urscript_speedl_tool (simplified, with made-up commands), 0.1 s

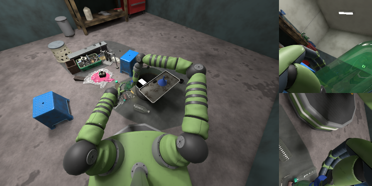R -60 666 590, -31 86 41, -15 38 -91, 26, tips 14 19 148, 23 59 144, 6 60 144. L -136 878 681, 84 7 54, 43 52 -74, 84, tips 16 9 145, 23 -90 144, 6 -90 144. Camera 1188, 0 83 56, 100 0 0

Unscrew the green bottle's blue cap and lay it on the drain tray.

right: speedl(in_tool([0.000, 0.000, 0.000, 0.00, 0.00, 0.00]), a=5)
right: rq_move(232)
right: set_thumb([0.000, 0.000, 0.000])
right: set_index([0.000, 0.000, 0.000])
right: set_middle([0.000, 0.000, 0.000])
left: speedl(in_tool([0.000, 0.000, 0.000, 0.00, 0.00, 0.00]), a=5)
left: rq_move(106)
left: set_thumb([0.000, 0.000, 0.000])
left: set_index([0.000, 0.000, 0.000])
left: set_middle([0.000, 0.000, 0.000])
